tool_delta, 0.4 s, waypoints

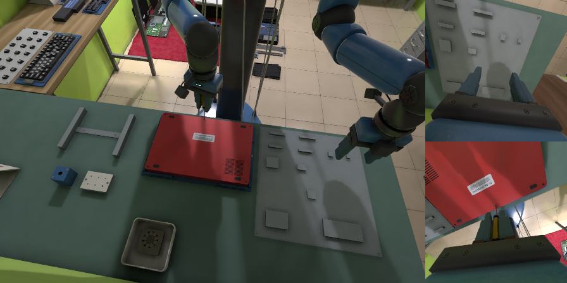R -18 534 452, 0 100 0, -91 0 41, 18. L 368 497 262, 0 100 0, 99 -1 -16, 63. Base. Camera 633, 1 86 52, 100 -2 0

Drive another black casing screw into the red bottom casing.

R500500502500500603483 L500500500 B500500500
